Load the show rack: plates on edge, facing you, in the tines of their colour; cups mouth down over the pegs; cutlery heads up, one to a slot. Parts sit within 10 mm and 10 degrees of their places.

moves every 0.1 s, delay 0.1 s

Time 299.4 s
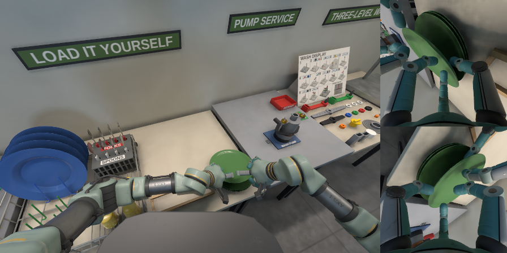C546 R560656335471586541450450570043t500471633i525515632m475515633e621614257 L538662337555569547466570437028t500522646i519489646m481489647e436620296 E500546

hold
L499499499t500496500i496502500m504502500
L499500499
L498501499499500500500t500496500i496502500m505503500
L498502498t500495500i496502500m505503500
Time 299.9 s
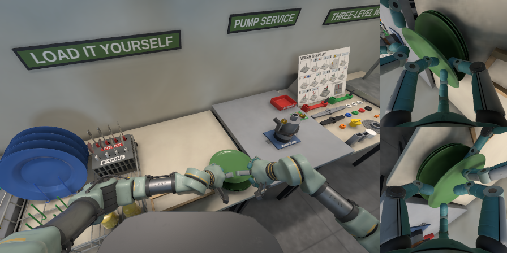C546 R560656335471586541450450570043t500471633i525515632m475515633e621614257 L538663338555569547466570437021t500519647i516491647m484491647e437620296 E500546

Lt500495500i496502500m505503500
L498501497t500495500i496502500m505503500
Lt500499500i496503500m505503500
Li496503500m506504499
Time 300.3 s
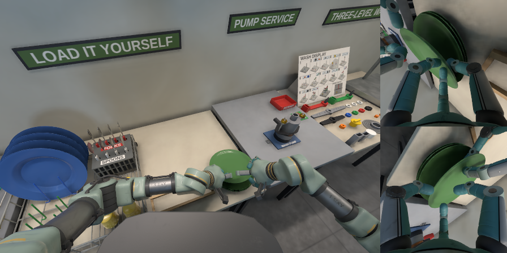C546 R560656335471586541450450570043t500471633i525515632m475515633e621614257 L537664337555570546466569436012t500515647i512493647m489493648e436620296 E500546

Lt500500499i495503500m506505499
Li495503500m505504499
R502498495 Li495503499
R505498490 L499498499t500491496i492505494m509506494
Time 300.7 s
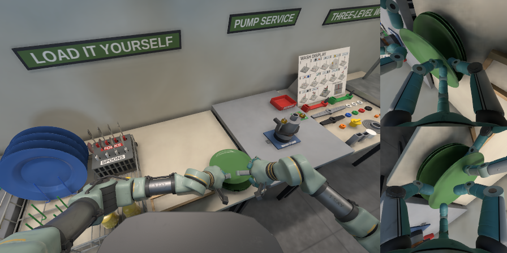C546 R560656335471586541450450570043t500471633i525515632m475515633e621614257 L537664337555570546466569436007t500517647i508495648m494495648e436620296 E500546

R511496482t500501499 L499497499t500479489i478513482m523514481
R516495475t500499500 L499494500t500469480i468517469m532520467
R521493467e518486466 L500491499t500469479i466517467m533520465
R524492464t500499501e515489460 L500488500500500501500i467515469
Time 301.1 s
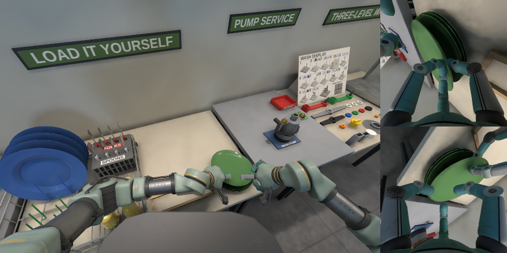C546 R564655330471586541450450570042t500472632i525515632m475515633e624612252 L537663337555570547466569436000t500514646i506501644m497497645e436620296 E500546

R518493472e509493468 L502479501498500506500t500470480m532519467
L504469504495501512500e520473530
L506459506493502519500e532459540
L507452507491503523500e542449545
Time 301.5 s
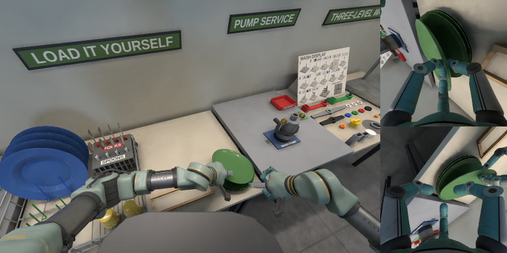C546 R570653322471586541450450570043t500471633i525515632m475515633e628609242 L538657338550574545461565435000t500513646i506500644m497497645e438617300 E500546

R500499499 L508448507489504525500e548441544
L508444507487503526500
L508441506483503525500
L508437507479502523500t500473481
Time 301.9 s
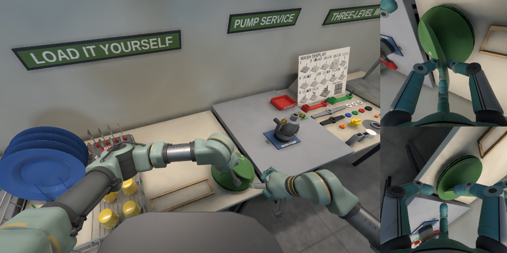C546 R570654322471587541450450570043t500471633i525515632m475515633e628609241 L540642340529590533445544429000t500512645i506500644m498497645e451601313 E500546

L507433507475501522500t500473482m532520467
L504432506475500521500
L488437500481500516500m532520466
L467447493488501509500
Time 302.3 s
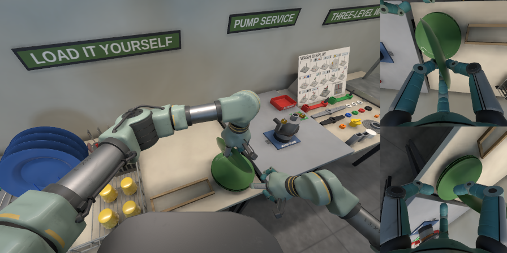C546 R570654322471587541450450570043t500471633i525515632m475515633e627609241 L541623342505600507437509423000t500512645i506500644m497497645e467575322 E500546

L443462487495505504500e452474513
L426474484498511501500
L417484482500518500500t500474483
L414488481501524499500
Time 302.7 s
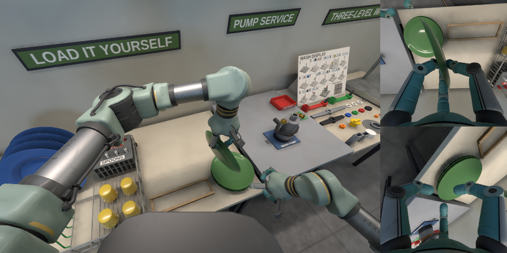C546 R569654322471586541450450570043t500471633i525515632m475515633e627609241 L527612339500600501433500426000t500512645i506500644m497497645e458562326 E500546

L414491480502530499500m533520465e415508494
L414491480502534498500e414515486
L414492479503538497500e414521478
L413491480504540496500e412522469
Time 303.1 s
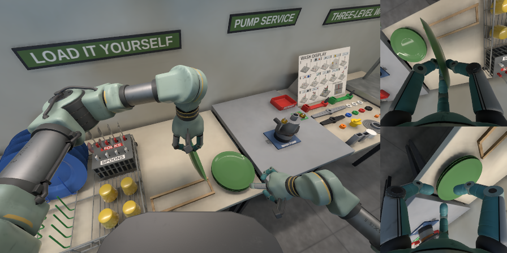C546 R570653321471587541450450570043t500471633i525515632m475515633e628609240 L497607333502600502412503453000t500512645i506500644m497497645e431563325 E500546

L412492480505541496500e415522461
L412492480505542496500e415524452
L412492480506542497500
L413493480507542499500m533520464e423511439
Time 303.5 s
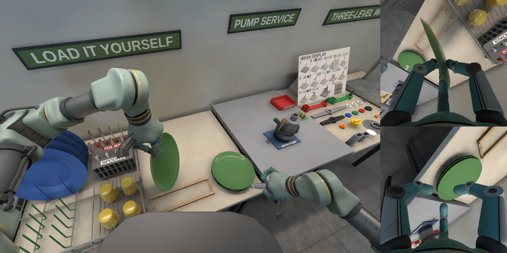C546 R570653322471587541450450570043t500471633i525515632m475515633e628609241 L470605327509599505401510497000t500512645i506500644m497497645e404570314 E500546

L413492480507539501500e428505434
L414492480506537503500e435499431
L415491481505534505500e441491429
L415491481504532506500e450488429
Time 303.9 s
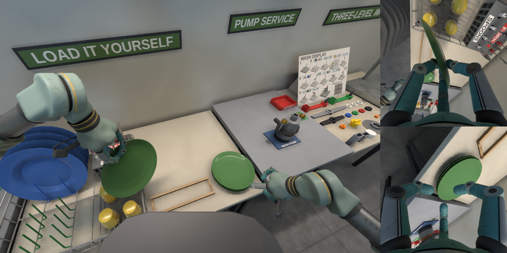C546 R570653322471587541450450570043t500471633i525515632m475515633e628609241 L442603322512599508409508540000t500512645i506500644m497497645e380573293 E500546

L416491481503529508500t500475484
L416491481502527509500
L416491481502525510500
L418491482501524510500
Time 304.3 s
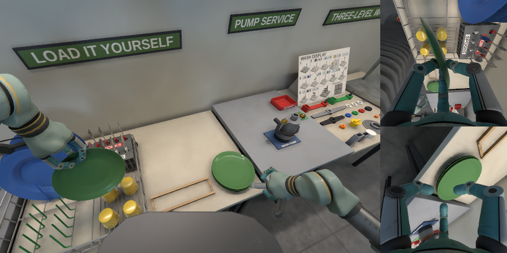C546 R570653322471587541450450570043t500471633i525515632m475515633e629609241 L415601316506599508425499567000t500512645i506500644m497497645e365569270 E500546

L423492482500522509500m533520463e482470439
L430493483499521507500
L435494485499521506500e492432447
L437496487500522505500e498423451
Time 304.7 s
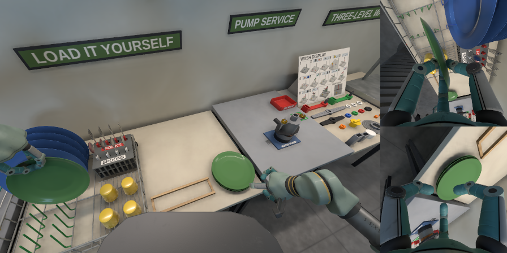C546 R570654322471587541450450570043t500471633i525515632m475515633e629609241 L390600310500600507444494582000t500512645i506500644m497497645e358560249 E500546

L438498488501522504500e503435459
L453499490502517503500e504461471
L472499493
hold
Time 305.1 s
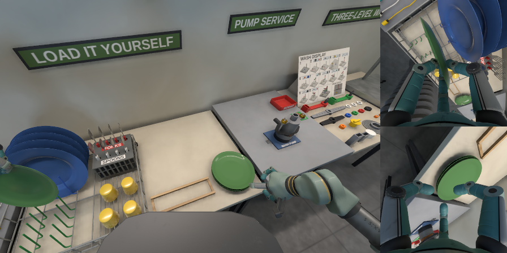C546 R570653322471587541450450570043t500471633i525515632m475515633e629609241 L372600307497600508463492592000t500512645i506500644m498497645e358538235 E500546

hold
Lm533521462
L501497498
hold
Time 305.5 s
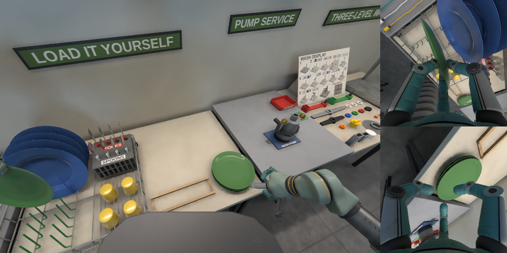C546 R570653322471587541450450570043t500471633i525515632m475515633e629609241 L371600307497600508465491593000t500512645i506500644m498497645e358537233 E500546

hold
Lm534520462
hold
L503497498
Lt500475485
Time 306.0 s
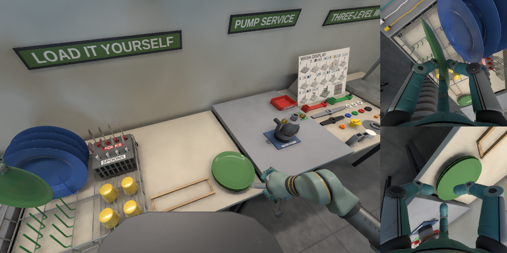C546 R570653322471587541450450570043t500471633i525515632m475515633e629609241 L370600307497600508465491593000t500512645i506500644m498497645e358536233 E500546

L503497498
hold
Lt500475484
hold
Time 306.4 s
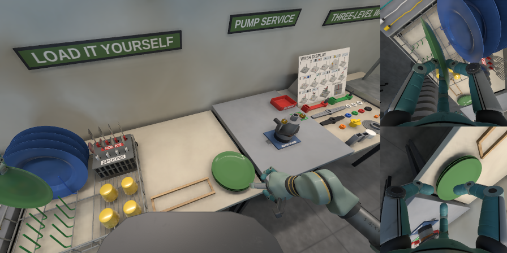C546 R570653322471587541450450570043t500471633i525515632m475515633e629609241 L371600307497600508465491593000t500512646i506500644m498497645e358536233 E500546

Lm534521461
L501499499500498500500
L501503502500494501500
L501507506499489503500
L501510508499486504500
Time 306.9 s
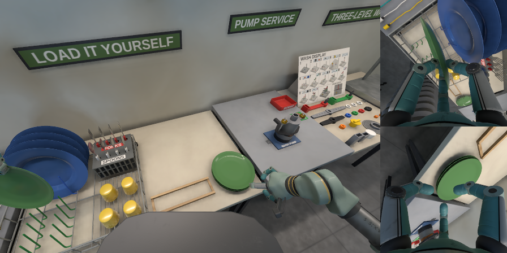C546 R570653322471587541450450570043t500471633i525515632m475515633e629609241 L371601307496600508462491592000t500512646i506500644m498497645e358537233 E500546

L501512509499484504500
L501515507500484504500
L502519503500486503500
L504526496501491503500
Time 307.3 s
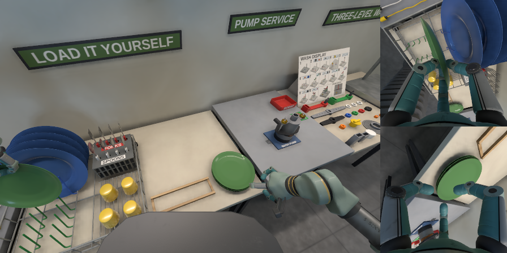C546 R570653322471587541450450570043t500471633i525515632m475515633e629609241 L371606310491599506447490584000t500512646i506500644m498497645e357543238 E500546

L505532489502495502500
L506536484
L506537482503500500500
L507537483503500500500
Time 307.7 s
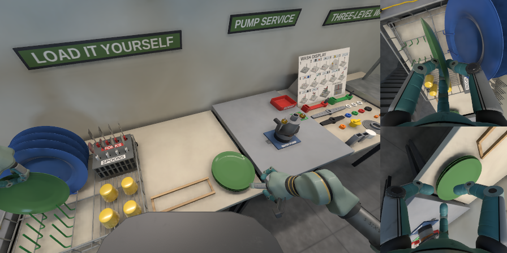C546 R570653322471587541450450570043t500471633i525515632m475515633e629609241 L372617308488599507442488580000t500512646i506500644m498497645e357543238 E500546

L506535485t500476485
L505530489
L503525493499500500500
L502521496m534521460
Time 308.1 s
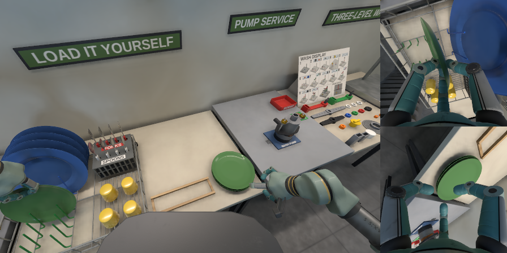C546 R570653322471587541450450570043t500471633i525515632m475515633e629609241 L374627304488599509442486580000t500512646i506500644m498497645e357542238 E500546

L501517498498500500500
L501511498
hold
hold
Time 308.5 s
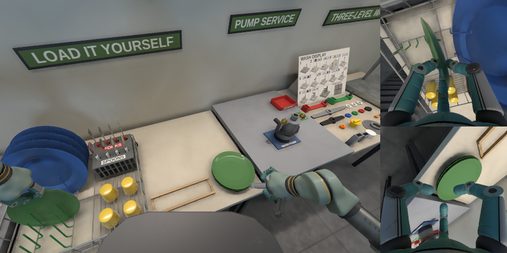C546 R570653322471587541450450570043t500471633i525515632m475515633e629609241 L374634303488599507442487580000t500512646i506501644m498498645e357547239 E500546

hold
hold
L501498499t500483491i476511482m525515477
Lt500496499i494503497m507504496
Lt500501500i501500500m499500500
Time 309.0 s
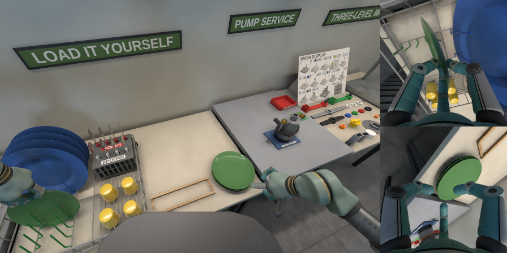C546 R570653322471587541450450570043t500471633i525515632m475515633e629609241 L374634303488599507442488580000t500512646i507501644m498498645e357547239 E500546

Lt500502499i501499499m498499499
L501498499t500502499i502498499m498499499
Lt500504499i505496500m495498500
Lt500509500i509492501m488494501
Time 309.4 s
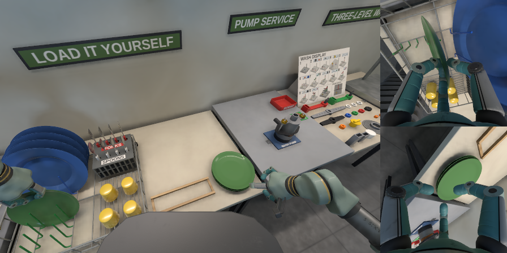C546 R570653322471587541450450570043t500471633i525515632m475515633e629609241 L374634303488599507442488580006t500517646i509500645m495495645e357547239 E500546

Lt500510500i508492502m488494501
Lt500508500i506494501m491496501
Lt500500501i503496501m495498501
Lt500495500
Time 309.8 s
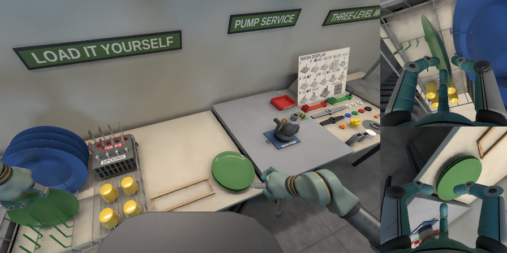C546 R570653322471587541450450570043t500471633i525515632m475515633e629609241 L374634303488599507442488580028t500527646i517491646m484490646e357547239 E500546

hold
L500495500
L500486501
L499475503
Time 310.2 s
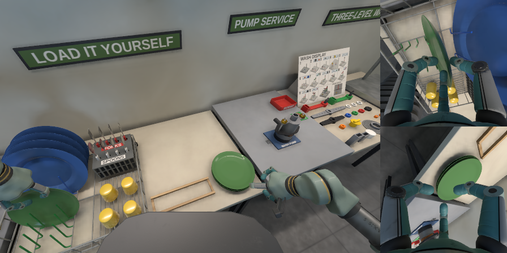C546 R570653322471587541450450570043t500471633i525515632m475515633e629609241 L374634303488599507442488580028t500523646i519489646m482489647e357547239 E500546

L499468503
L505466504
L521471508
L540479513
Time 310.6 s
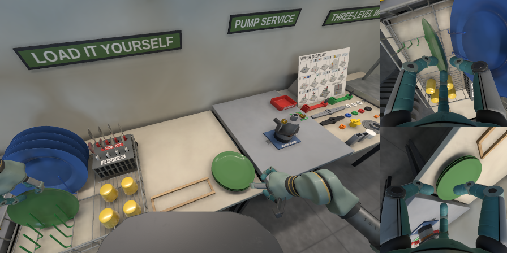C546 R570653322471587541450450570043t500471633i525515632m475515633e629609241 L374626304488599507442487580028t500522646i519489646m482489647e357544238 E500546

L557491517
L567500518500499499500e510582546
L573506519500495498500
L574507518499489496500
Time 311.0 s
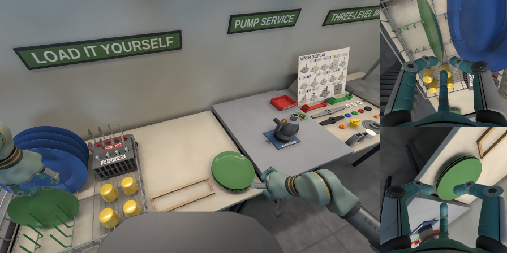C546 R570653322471587541450450570043t500471633i525515632m475515633e629609242 L389622309489599506441488580028t500522646i519489646m482489647e358560246 E500546

L573508516499481496500
R499502501 L569508513498475496500
R495511509 L565508509498469497500
R489520517 L560508507498465498500
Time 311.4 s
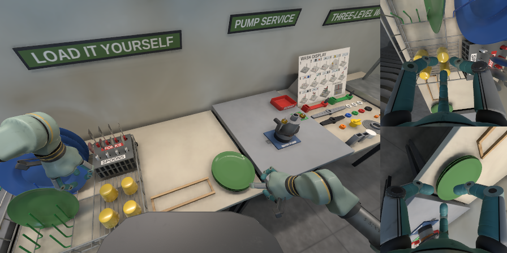C546 R570654322471587541450450570043t500471633i525515632m475515633e628609241 L412625315493600504428492569028t500522646i519489646m482489647e365578266 E500546

R485526524 L556508505499462499500
R485528524 L552508505500460500500
R489526517 L550508504500458501500e533504545
R493522509 L549507503501457502500e535502544
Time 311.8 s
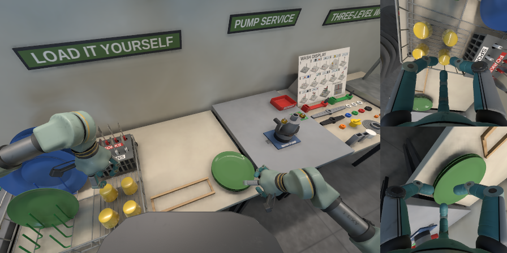C546 R566661329471587540450450570043t500471633i525515632m475515633e622616246 L431628317494600499407494536028t500522646i519489646m482489647e375581283 E500546

R496515504 L549507501503457502500e537501542
R498508502 L549508500504457503500e539499541
R497503504 L550509500506457503500e542499540
R496500506 L552509500508457502500e547498539
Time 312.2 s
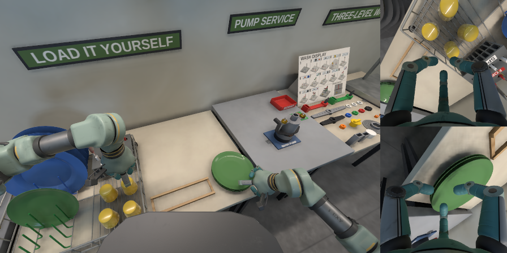C546 R564667331471587541450450570043t500471633i525515632m475515633e618619247 L447631318492600498401492489028t500522646i519489646m482489647e386581297 E500546

R495499507 L556510500510458501500e550501537
R495498506 L561512499513460498500e555504534
R496498503 L568515497517465493500e558516527
R497496502 L574518496520472487500e556529517
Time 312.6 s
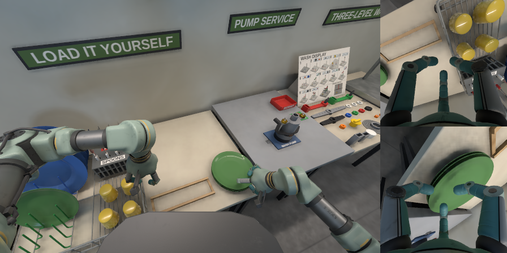C546 R563668333471587541450450570043t500471633i525515632m475515633e616620249 L465635319489599504417493445028t500522646i519489646m482489647e401581309 E500546

R497492502 L576520495521483480500e547548500
R497487503 L573521496521492474500
R496482503 L567521497519500471500
R495478504 L560521498517504469500
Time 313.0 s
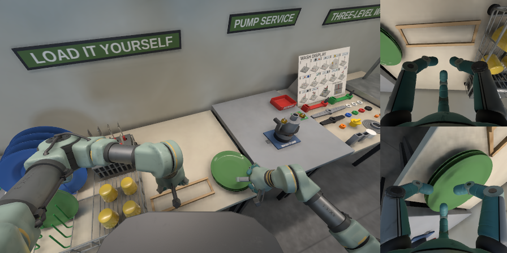C546 R562667334471587541450450570043t500470633i525515632m475515633e616620251 L486640319500598522432516428028t500522646i519489646m482489647e418593312 E500546

R495475504t500502499 L556522501514506468500
R495476504 L555525505512505468500
R497483503 L557529511510502469500e503543457
Rt500503498 L557533516508498471500e513536464
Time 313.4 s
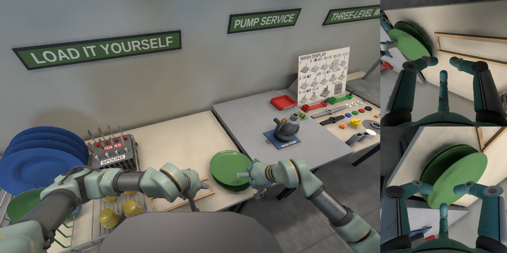C546 R561659336471586541450450570044t500469633i525515632m475515633e617618254 L510649320536585538443552436028t500522646i519489646m482489647e420614298 E500546

R499496500 L553534523505494476500
L542531525503492483500
L526520520501493490500
L511510511501496495500
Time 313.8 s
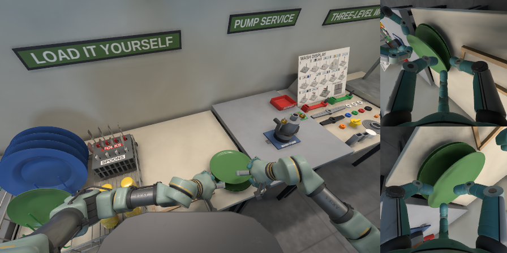C546 R561658336471587541450450570043t500470633i525515632m475515633e617618255 L527658325555571544461568438028t500522646i519489646m482489647e427624288 E500546

Rt500503499
hold
hold
hold
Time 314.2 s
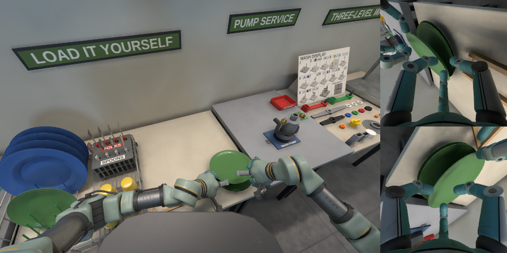C546 R560658336471587541450450570043t500471632i525515632m475515633e617618255 L531662329557567548468571437028t500522646i519489646m482489647e429626287 E500546

hold
hold
L497499500
hold
hold
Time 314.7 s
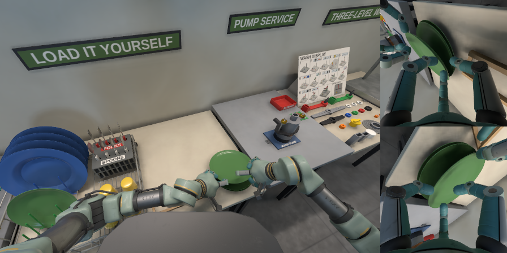C546 R560658336471586541450450570042t500471632i525515632m475515633e617618255 L531662329557567548468571437028t500522646i519489646m482489647e429626287 E500546

hold
hold
L504499507
Rt500501499 L509499514499500501500
L513501518
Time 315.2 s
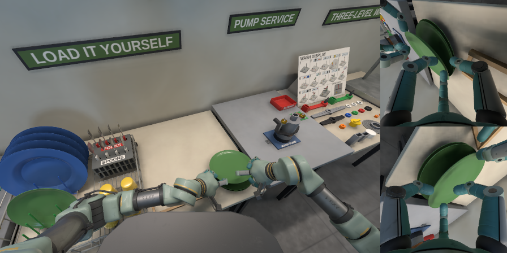C546 R560658336471587541450450570042t500471632i525515632m475515633e617618255 L531662331557567548468571437028t500522646i519489646m482489647e429626287 E500546

L513503517
L513505515
L512506514
L509504509
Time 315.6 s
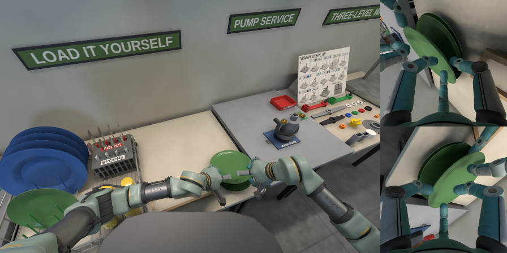C546 R560658336471587541450450570043t500470632i525515632m475515633e617618255 L536663336556568547468570437028t500522646i519489646m482489647e434624291 E500546

L505502504
hold
Rt500503499
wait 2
L499500499t500496500i496502500m504503500
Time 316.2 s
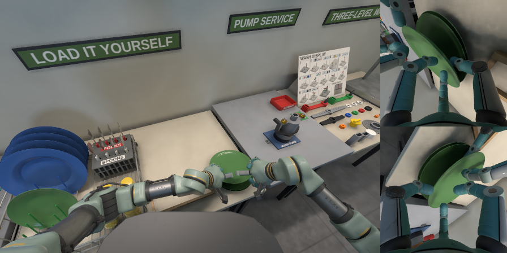C546 R560658336471587541450450570043t500471632i525515632m475515633e617618255 L538665338556568547468570437028t500522646i519489646m482489647e437624292 E500546

Rt500502500 L500501498
L499502498t500496500i496502500m505503500
L499501497t500495500i496503500m505502500
L498501497i496503500m505502500
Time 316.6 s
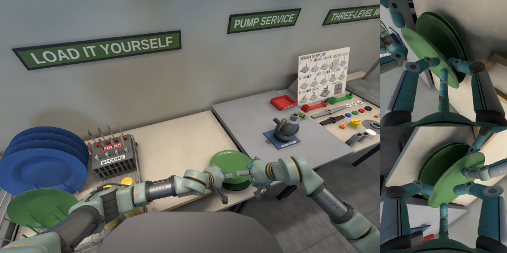C546 R560658336471587541450450570043t500471633i525515632m475515633e617618255 L538665338556568547468570437018t500518646i515491647m486492647e437624291 E500546

Rt500502499 Lt500495500i496503500m505503500
L499500498t500501500i495502500m505503500
Li495502500m505504500
Li495503499m506504499
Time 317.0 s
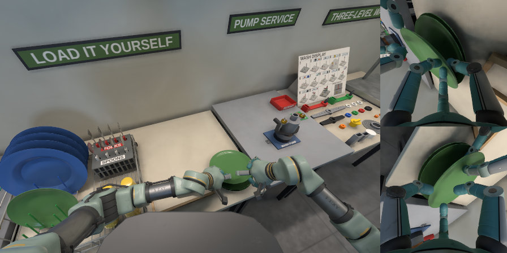C546 R560658336471587541450450570043t500470633i525515632m475515633e617618255 L538666338556568547468570437010t500516647i510494647m491494648e437625291 E500546

R499498499 Li495503500m505504499
R501498496t500503498 L499499498t500498499i499501499m503503498
R505498491 Lt500487494i485509490m516511488
R511496483 L499498499t500476486i473516476m528518474
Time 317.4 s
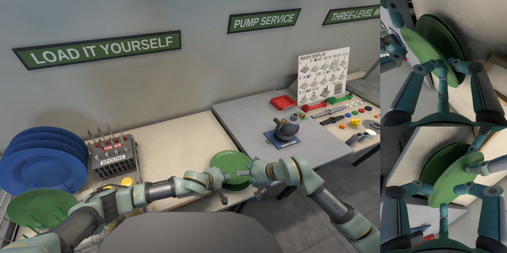C546 R561658336471586541450450570043t500470633i525515632m475515633e617618255 L538666337556568547468570437006t500517647i507496647m494495647e437625291 E500546

R516495474t500501499 L499495499t500469480i466519466m535521464
R521493467t500499501e523481469 L500491499t500470480i468515469m533520466
R524492464t500498501 L500487500499500501500
R518493472 L501479502497501507500m532518468e509485520
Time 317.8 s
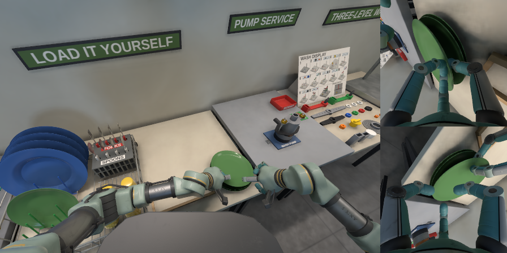C546 R566656328471586541450450570042t500472632i525515632m475515633e622615248 L538665337556568547468571437000t500515646i506502644m497499645e437625291 E500546

L503469504495501513500e519476532
L506459506493502520500
L507453507491503524500
L508447507489504526500
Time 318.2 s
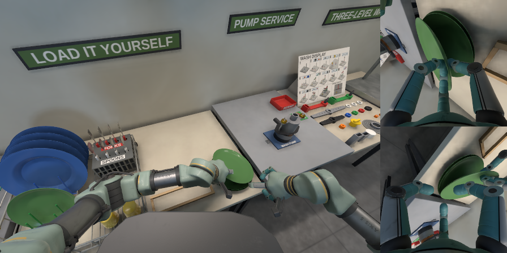C546 R570655323471586541450450570043t500471632i525515632m475515633e627610241 L539656339547578543458562433000t500515646i506502644m497499645e441619299 E500546

L507444507487504526500
R500498498 L507441507483503525500
L507438507479502524500t500472481
L507434508476501523500
